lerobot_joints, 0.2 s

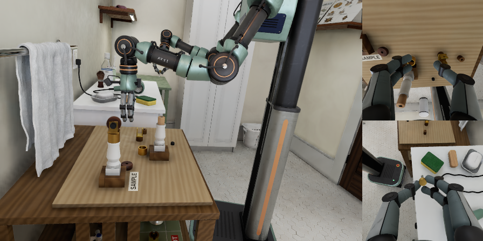R joints 24 19 85 58 -108 -3, 521 -216 244, -4 60 -80, 97 22 12, 3, tips 0 -12 145, 12 13 147, -12 4 143. L joints 18 16 84 16 -106 97, 499 341 140, -6 -1 -100, 15 -99 0, 44, tips 0 31 145, 12 -30 146, -12 -30 146. Torso joints 849. Base. Camera 229 1123 395, 10 -95 -30, -99 -14 10
{"right_j1.pos": 24.0, "right_j2.pos": 18.6, "right_j3.pos": 85.4, "right_j4.pos": 57.6, "right_j5.pos": -108.4, "right_j6.pos": -3.5, "right_grip.pos": 3, "right_thumb_x.pos": 0.0, "right_thumb_y.pos": -12.1, "right_thumb_z.pos": 145.4, "right_index_x.pos": 11.5, "right_index_y.pos": 12.9, "right_index_z.pos": 146.7, "right_middle_x.pos": -11.5, "right_middle_y.pos": 3.9, "right_middle_z.pos": 143.3, "left_j1.pos": 18.4, "left_j2.pos": 16.0, "left_j3.pos": 83.9, "left_j4.pos": 15.9, "left_j5.pos": -105.6, "left_j6.pos": 97.0, "left_grip.pos": 35, "left_thumb_x.pos": 0.0, "left_thumb_y.pos": 31.4, "left_thumb_z.pos": 145.5, "left_index_x.pos": 11.5, "left_index_y.pos": -29.6, "left_index_z.pos": 146.4, "left_middle_x.pos": -11.5, "left_middle_y.pos": -29.6, "left_middle_z.pos": 146.4, "t1.pos": 848.9, "forward.pos": 0.0, "left.pos": 0.0, "turn_left.pos": 0.0}

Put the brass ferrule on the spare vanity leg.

{"right_j1.pos": 24.0, "right_j2.pos": 18.6, "right_j3.pos": 85.5, "right_j4.pos": 57.5, "right_j5.pos": -108.5, "right_j6.pos": -3.4, "right_grip.pos": 0, "right_thumb_x.pos": 0.0, "right_thumb_y.pos": -4.4, "right_thumb_z.pos": 142.6, "right_index_x.pos": 11.5, "right_index_y.pos": -0.4, "right_index_z.pos": 141.2, "right_middle_x.pos": -11.5, "right_middle_y.pos": 3.6, "right_middle_z.pos": 143.2, "left_j1.pos": 16.9, "left_j2.pos": 17.3, "left_j3.pos": 82.5, "left_j4.pos": 17.5, "left_j5.pos": -105.3, "left_j6.pos": 96.0, "left_grip.pos": 35, "left_thumb_x.pos": 0.0, "left_thumb_y.pos": 31.1, "left_thumb_z.pos": 146.1, "left_index_x.pos": 11.5, "left_index_y.pos": -30.3, "left_index_z.pos": 147.0, "left_middle_x.pos": -11.5, "left_middle_y.pos": -30.3, "left_middle_z.pos": 147.0, "t1.pos": 848.9, "forward.pos": -0.1, "left.pos": 0.1, "turn_left.pos": 0.0}
